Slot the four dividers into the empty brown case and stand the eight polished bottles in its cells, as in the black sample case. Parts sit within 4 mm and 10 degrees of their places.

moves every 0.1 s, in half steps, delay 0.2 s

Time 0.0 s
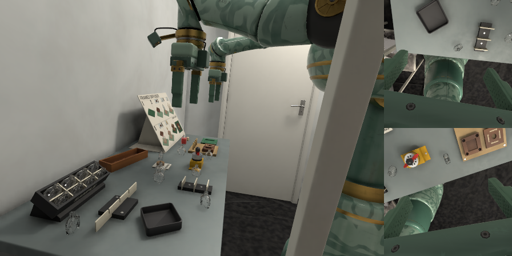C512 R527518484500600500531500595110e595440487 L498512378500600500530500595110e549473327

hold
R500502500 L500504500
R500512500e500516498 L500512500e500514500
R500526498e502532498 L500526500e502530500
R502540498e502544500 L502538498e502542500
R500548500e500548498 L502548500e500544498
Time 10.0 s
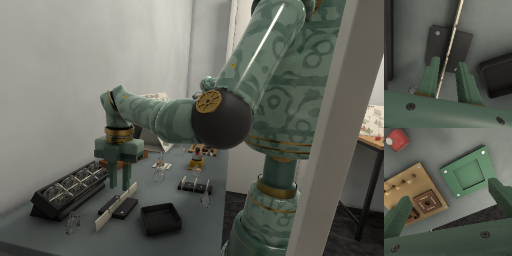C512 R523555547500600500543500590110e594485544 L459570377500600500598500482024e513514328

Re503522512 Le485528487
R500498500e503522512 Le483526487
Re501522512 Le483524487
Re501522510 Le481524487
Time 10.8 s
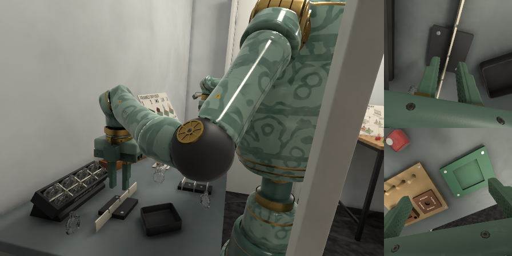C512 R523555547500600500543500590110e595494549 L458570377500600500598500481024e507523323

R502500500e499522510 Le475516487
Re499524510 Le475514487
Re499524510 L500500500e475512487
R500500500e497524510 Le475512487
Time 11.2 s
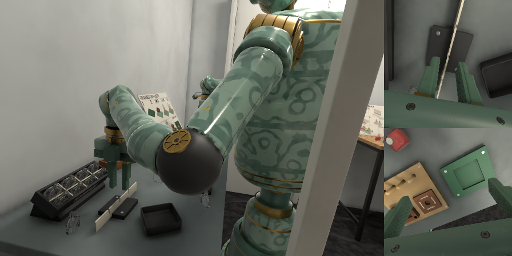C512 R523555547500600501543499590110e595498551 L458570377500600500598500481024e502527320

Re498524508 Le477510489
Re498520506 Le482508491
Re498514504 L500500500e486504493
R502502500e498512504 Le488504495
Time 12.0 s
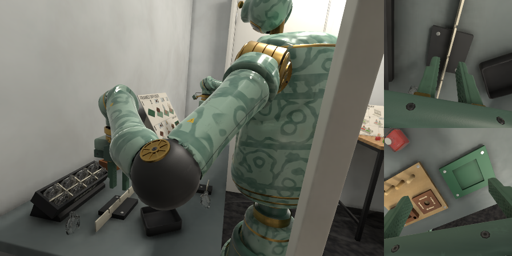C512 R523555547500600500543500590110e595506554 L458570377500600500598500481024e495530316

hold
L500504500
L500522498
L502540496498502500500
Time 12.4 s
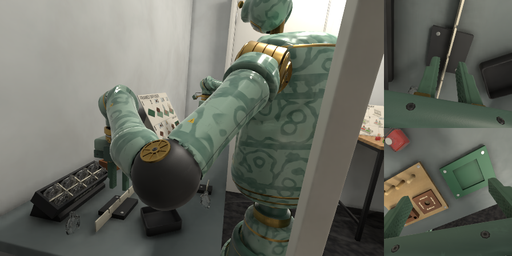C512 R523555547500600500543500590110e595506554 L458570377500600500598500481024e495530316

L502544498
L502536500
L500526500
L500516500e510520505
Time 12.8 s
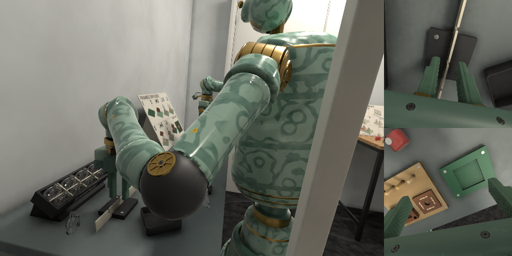C512 R523555547500600500543500590110e595506554 L458578377500600499598499480024e498534317

hold
hold
hold
hold
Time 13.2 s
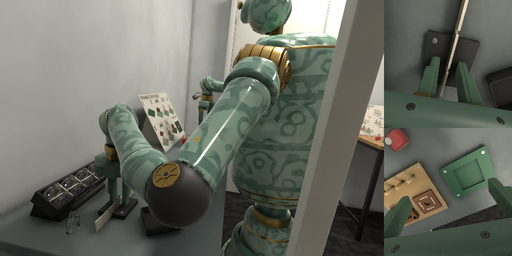C512 R523555547500600500543500590110e595507554 L458581377500600500598500481024e499538318

L500500498500500500475
hold
hold
hold
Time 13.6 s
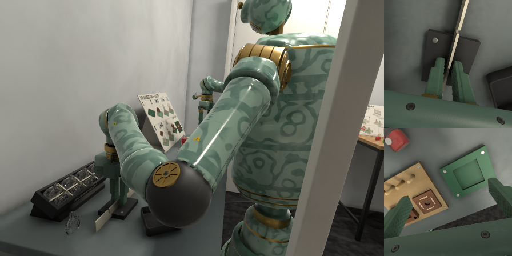C512 R523555547500600500543500590110e595507554 L458581377500600499598500481002e499538318

L502496500
L502476500
L500452502
L495428510
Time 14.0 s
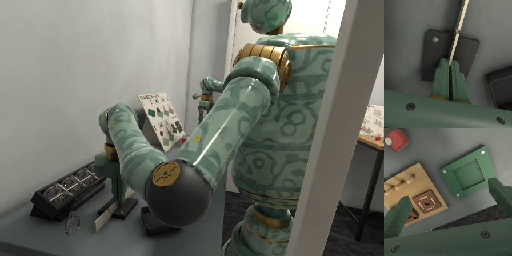C512 R523555547500600500543500590110e595507554 L459580377500600499598500481002e499538318

L491410522500502500500
L480404545502504500500
L470406569502508498500
L461418592502510498500
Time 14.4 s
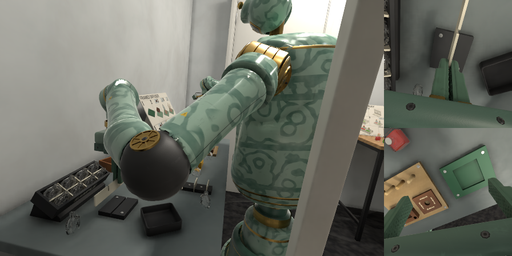C512 R523555547500600500543500590110e595507554 L457564380499600499598501479002e491527317

L453436606502512500500e415456596
L448458616502514500500e427458604
L448474618502516502500e442474613
L448492621502516502500e456486620
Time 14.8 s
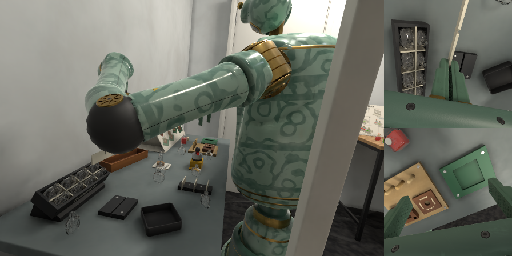C512 R523555547500600500543499590110e595507554 L447548402501600499596499471002e470515337

L448510621502516502500e472504623
L448530618502516502500
L452550610504514504500
L463568590504510504500
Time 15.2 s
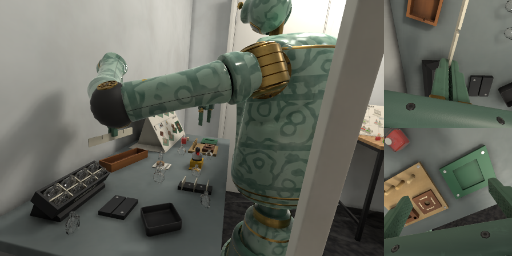C512 R523556547500600500543499590110e595507554 L437548424501600499592499461002e463514357

L472576569502506504500
L484570541
L491556520502502502500
L498534506
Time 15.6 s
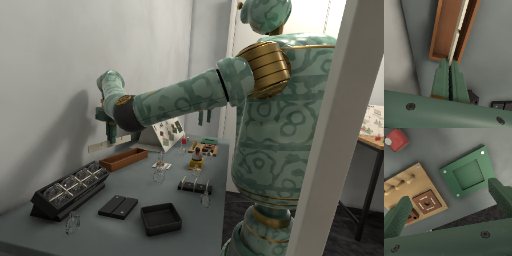C512 R523555547500600500543500590110e595507554 L430561442501600499589499455002e466521380

hold
hold
hold
L517500519498500500500
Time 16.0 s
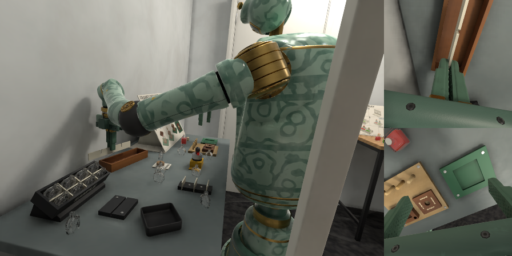C512 R523555547500600500543500590110e595507554 L429567443500600500589500455002e468525383

L534502540498500502500
L545504552496502502500
L543508550496502502500
L532512538
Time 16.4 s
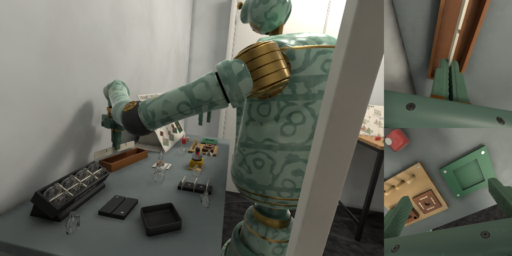C512 R523555547500600500543500590110e595507554 L433568449499600499589500454002e469525386

L521514523
L511514511500500500500
L506512504
L502510502498500502500
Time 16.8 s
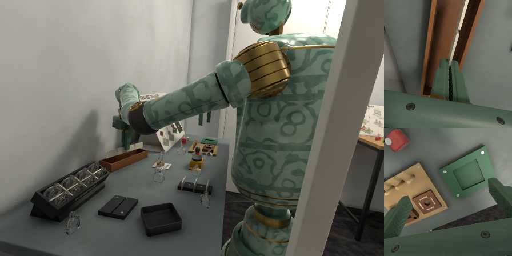C512 R523555547500600500543500590110e595507554 L439570456498600497589500454002e471526392

L500506500
L498504500
L498502500500496500500
L498502500500494500500
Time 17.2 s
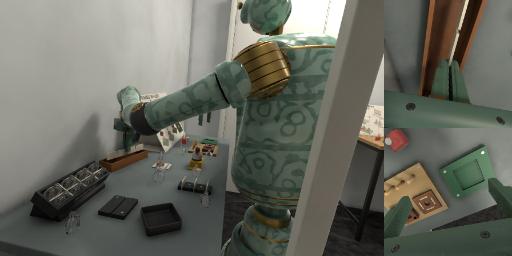C512 R523555547500600500543500590110e595507554 L440572456498600496589500454002e472526393

L498502500502494500500
L500504502
L502506502502500500500
L504506500502502498500
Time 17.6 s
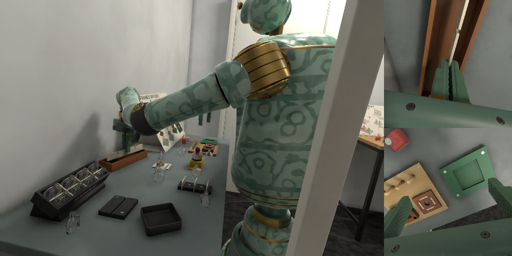C512 R523556547500600500543500590110e595507554 L439573457498600497590500457002e472527393

L502504500504502498500
L500502500504502498500
L500502502504504498500
L498504502502506498500
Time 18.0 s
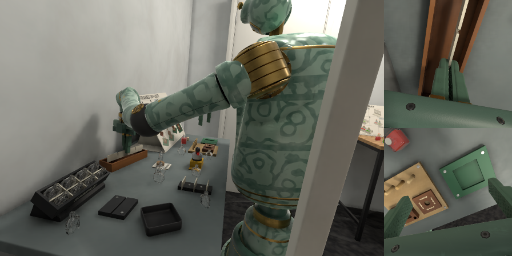C512 R524555547500600500543500590110e595507554 L439574457499600498590501456002e472527393

L498504502
L500502498502502498500
L500502496504498498500
hold
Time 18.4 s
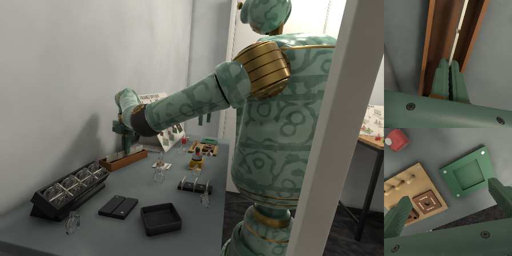C512 R523556547500600500543500590110e595507554 L439574457500600500588500453002e472527393

hold
hold
L502508500
L502516500
L500520498
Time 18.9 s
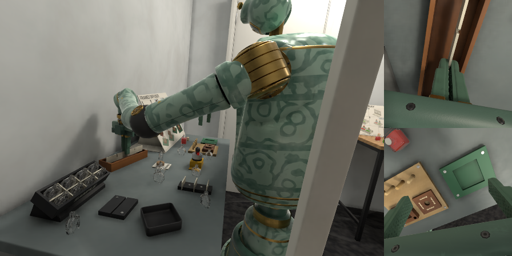C512 R523555547500600500543500590110e595507554 L439575457500600501589500454002e473528392

L500518498
L500514498
L500508500
hold
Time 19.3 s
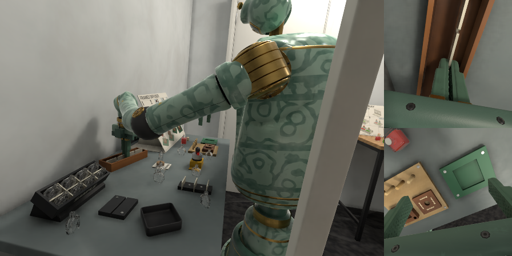C512 R523555547500600500543500590110e595507554 L439579457500600501589500454002e473530392

hold
L500502498500500500512
hold
L502500500
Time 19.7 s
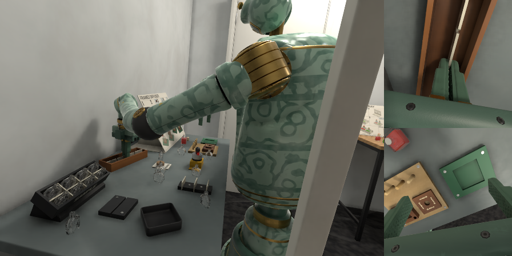C512 R523555547500600500543500590110e595507554 L439580457500600500589500454005e474530393

hold
R500496496 L502494500
R499488482500498500500 L500478500
R498478464500492500500 L502458500
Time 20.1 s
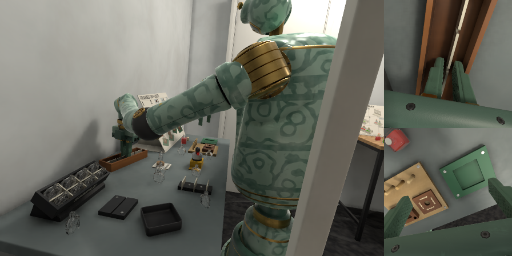C512 R523555547500600500543500590110e595507554 L439580457500600500589500454014e474530393

R495476442500484500500 L512438501500492500500
R494478424500474500460 L524428503500482500516
R491482405498464500460 L542430508500466500500
R489486399498456500460 L558440511500450500500
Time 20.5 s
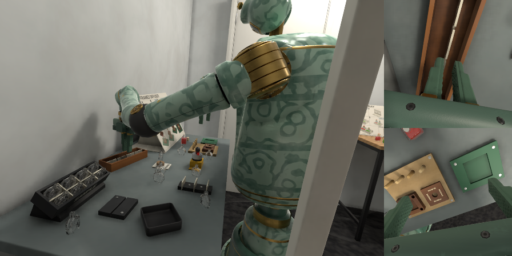C512 R522552538500600501535499594110e593506554 L440570457500600500591500458014e472527392

R491492397500452500460 L567452513500440498500
R491496397500450500460 L569464516500436498500
R491500395498450498500 L571476514498432498500e492476504
R491502395498454498500 L571482514498432498500
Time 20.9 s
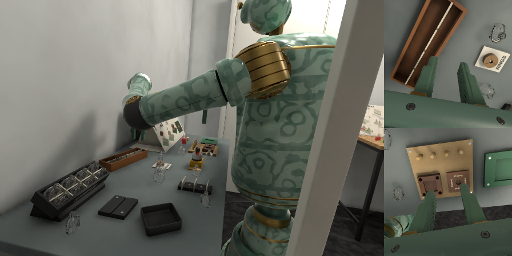C512 R520549514500600501499499600024e579509553 L454558460499600501600501499030e468520390

R491506403500462500500 L575488516500434498500
R492512415500470500500 L577494516500436498500
R495518438498482500500e453528474 L575502514500444498500
R498522462498492500500 L567508513500454498500
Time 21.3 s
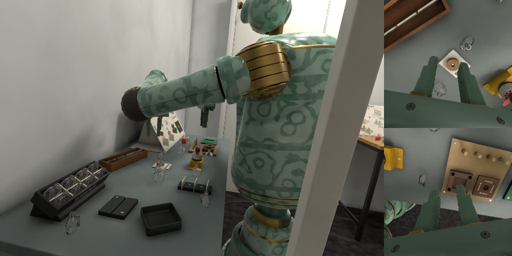C512 R518551494501600501471499596024e563512548 L469556463499600500589500545030e467515392

R501514482 L552516511500470498500
R500504494 L534522506500486500500
L516516503
hold
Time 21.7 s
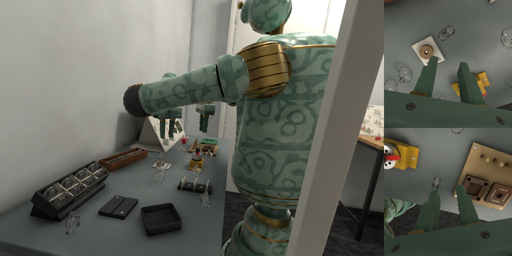C512 R518554489501600500467500594024e559516545 L480559465500600500576500565030e468515394

hold
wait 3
B499499505
B497499513
L502500498 B494499522
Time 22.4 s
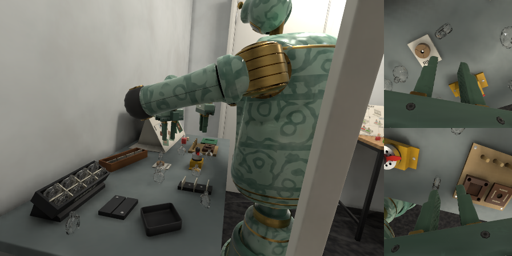C512 R518554489501600500467500595024e559516545 L481560465500600500576500565030e468516394

B492498532
B490497542
B488496550
B486495558
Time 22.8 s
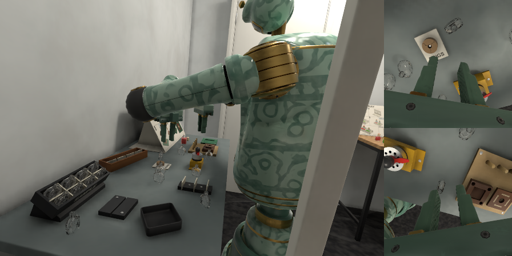C512 R515554484501600500460500592024e551516542 L480560457500600500571500570030e474516384

B484495564
B482494570
B481494576
B481493579
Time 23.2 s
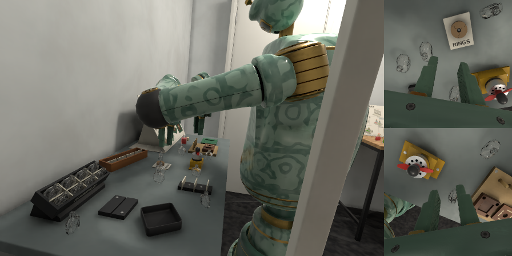C512 R510554471501600500445500583024e535516534 L481560439500600500558500581030e488516364

B480493582
B480493583
B480493583
B479493583
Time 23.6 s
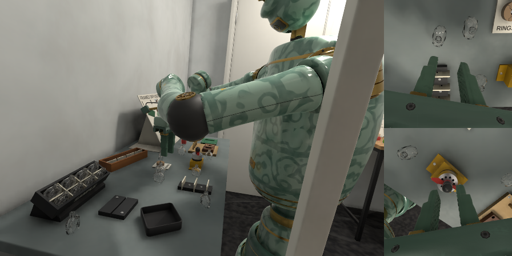C512 R508554453501600500427500568024e517516520 L486560415500600500537500593030e511516344

B479493582
B481494578
B482494576
B483494571
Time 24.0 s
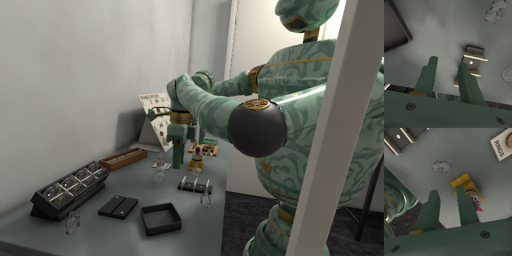C512 R510554437501600500414500552024e506516506 L497560395500600500517500599030e532516332

B485495563
B486496556
B488496548
B490497540
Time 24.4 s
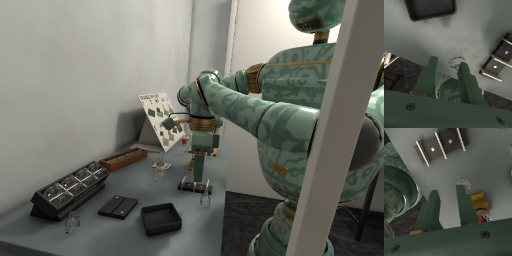C512 R514554421501600500405500533024e496516488 L510560377500600500496500600030e558516323

B492498531
B495499521
B497499512
hold
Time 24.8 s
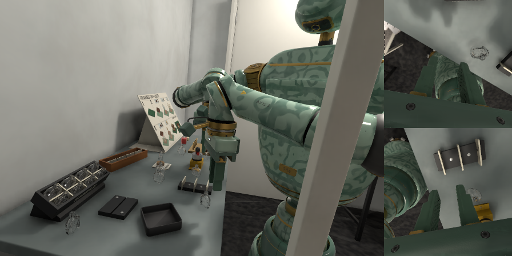C512 R519554413500600501402500521024e492516477 L520560369500600500484500599030e574516321

hold
hold
R502500500
hold
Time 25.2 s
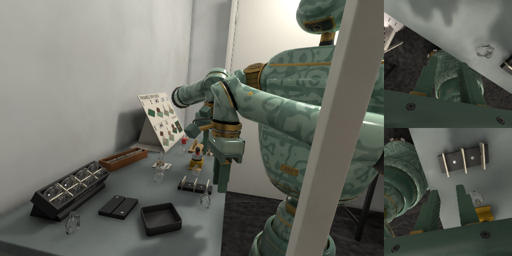C512 R519554411500600500402500519024e492516475 L522560367500600500482500598030e577516321

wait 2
R500518500
R500540502
R502560504
R500570504
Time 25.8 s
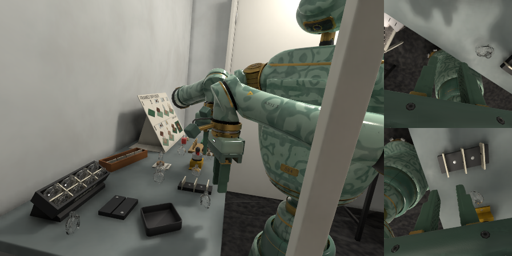C512 R519557411500600501402500519024e493519476 L522560367500600500482500598030e577516321

R500562502498500502500e531556518
R502548500
R502526500
hold
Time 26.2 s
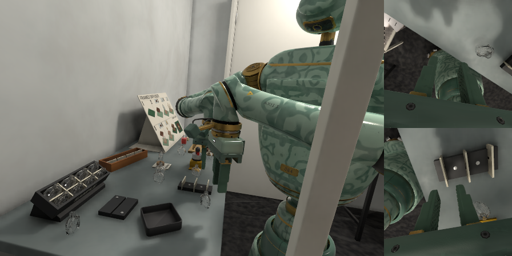C512 R519569412500600501402500519024e497527479 L522560367500600500482500598030e577516321

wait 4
R502498500
hold
hold
R500498500
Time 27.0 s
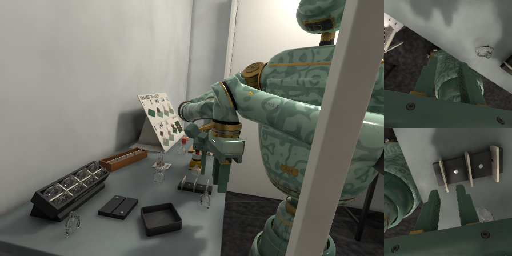C512 R519572412500600500402500519024e499530480 L522560367500600500482500598030e577516321

hold
R500500500
R502514498
R504528494
R504536494
R502534498
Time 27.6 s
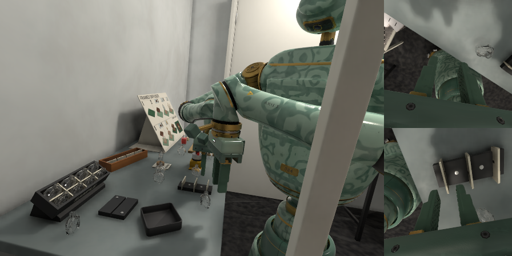C512 R520575411500600500402500519024e500532479 L522560367500600500482500598030e577516321

R502524500
R500514500
R500506500
hold
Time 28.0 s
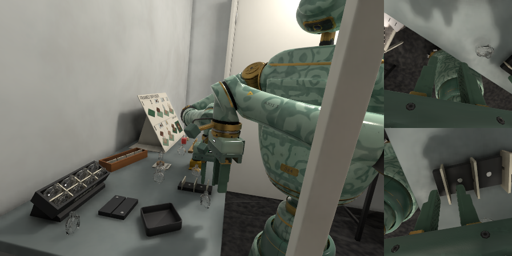C512 R520580411500600500402500519024e503535480 L522560368500600500482500598030e577516321

hold
R500500500500500500476
hold
R502498500
hold
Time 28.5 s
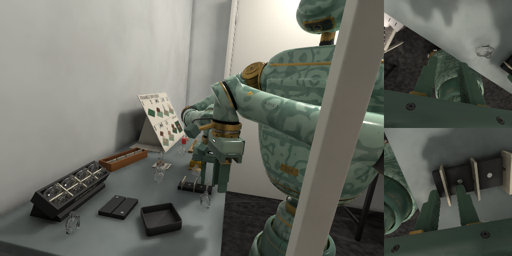C512 R520581411500600500402500519016e503536480 L522560367500600500482500598030e577516321

R500496500
R500478502
R498456504
R487442511500498500500e478464505
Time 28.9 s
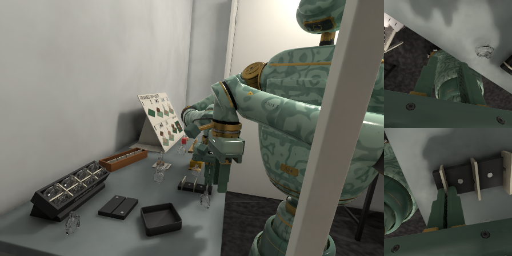C512 R520580411500600500402500519002e502535480 L522560367500600500482500598030e577516321

R473438523500494498500e479458521
R448438539500482498500e484454545
R427442554500472500500e493452564
R415454566500464500500e504460574
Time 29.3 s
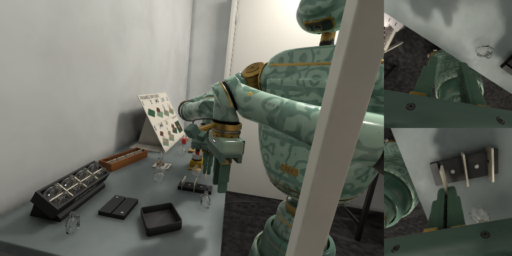C512 R517570413500600500402500517002e499529482 L522560367500600500482500598030e577516321

R410466568502458500500e512468571
R408476567502454500500e517476563
R410482568500452502500e521482557
R410490568500450502500e522490549
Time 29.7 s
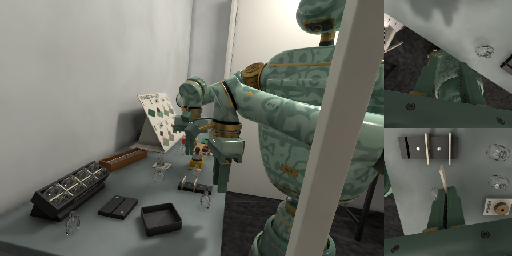C512 R498559427501600500401501488002e500519499 L522560367500600500482500598030e577516321

R410492568500448502500e520492539
R410498568500448502500e519498529
R412502568500448502500e515504521
R412508568500450502500e511510511
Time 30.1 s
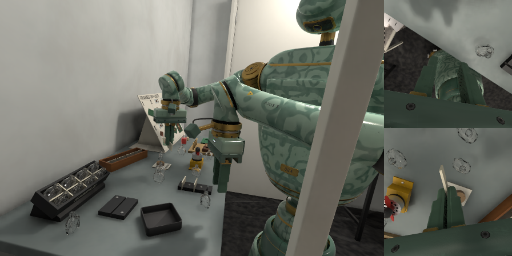C512 R479556442501600499412501453002e504517508 L522560367500600500482500598030e577516321

R408512567500452502500e508518500
R408518567502454504500e503524488
R408526567502458504500e499530476
R415536562502466502500e498534468
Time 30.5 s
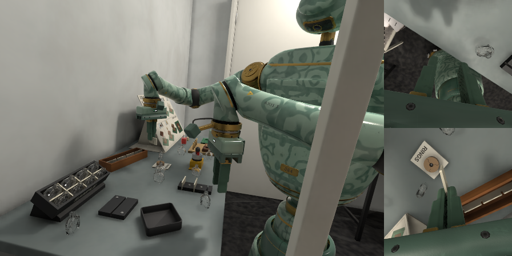C512 R462558454502600499431500428002e506519509 L522560367500600500482500598030e577516321

R429546554502474502500e496534462
R452548536502484504500
R473542521
R490528507
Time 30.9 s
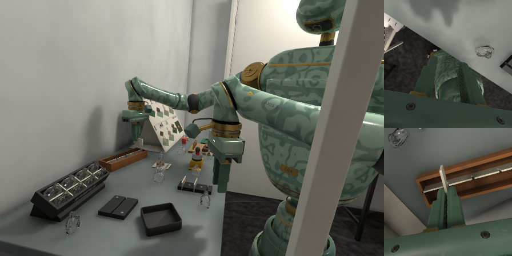C512 R443566468502600499453500412002e505526502 L522560367500600500482500598030e577516321

hold
hold
hold
hold
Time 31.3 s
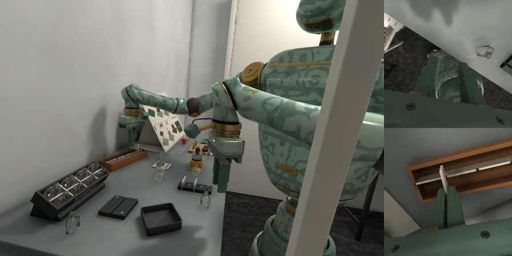C512 R441571470500600500454500411002e505528500 L522560367500600500482500598030e577516321

hold
R500506500500498500500
R500512502
R500514502
R500510500
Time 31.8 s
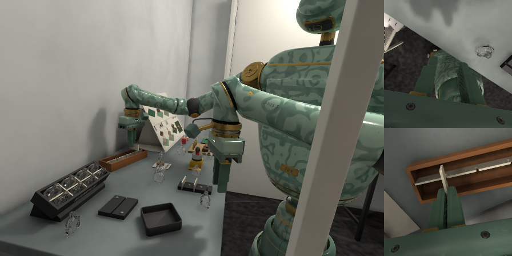C512 R441572470500600500454500411002e505529500 L522560367500600500482500598030e577516321

R500510500
R502510500
R502512500
R500514500
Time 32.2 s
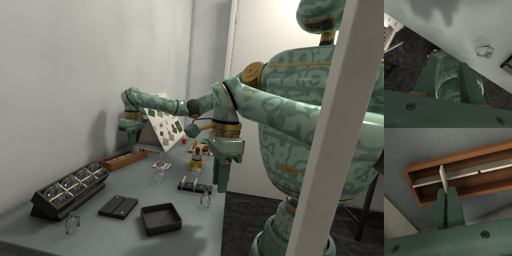C512 R441574470500600500455500411002e506530500 L522560367500600500482500598030e577516321

R500516500
R502514500
R502508500
hold
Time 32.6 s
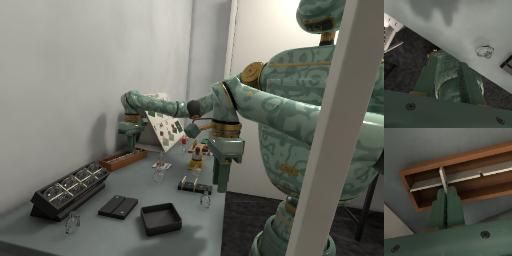C512 R441577470500600500454500411002e506531499 L522560367500600500482500598030e577516321

hold
hold
R502504500
R502510500
R502510500
